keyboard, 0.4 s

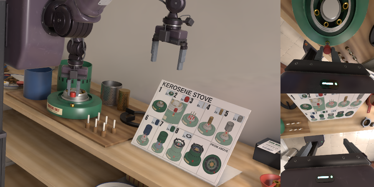R 131 304 1403, 0 100 0, 73 0 -69, 110. L -233 568 1744, 0 100 0, 100 0 3, 26. Base. Camera 703, 4 29 96, 99 -12 0

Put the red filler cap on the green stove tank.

L> d1 f35 w3 x26
